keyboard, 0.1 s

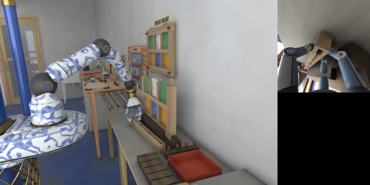R -29 437 1109, 15 89 -43, 95 -1 32, 16, tips 0 -36 146, 5 3 145, -5 4 146. Base. Camera 1263, -1 22 97, 100 4 0

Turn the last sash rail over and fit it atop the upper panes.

> a3 r9 s1 z15
